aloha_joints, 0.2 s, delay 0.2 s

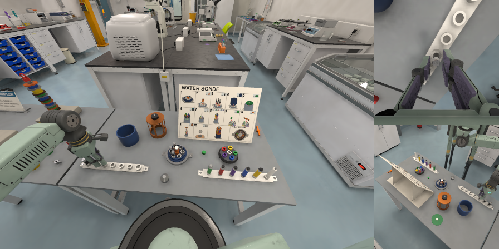R joints -91 99 91 107 82 87 63, 610 297 63, 0 0 -100, -98 -20 0, 23. Torso joints 608. Base. Camera 235 -20 580, 68 -17 -71, -24 -97 0
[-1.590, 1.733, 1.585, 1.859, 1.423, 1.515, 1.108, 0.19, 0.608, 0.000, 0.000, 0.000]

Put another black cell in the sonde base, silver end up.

[-1.593, 1.732, 1.585, 1.860, 1.424, 1.512, 1.106, 0.00, 0.608, 0.000, 0.000, 0.000]
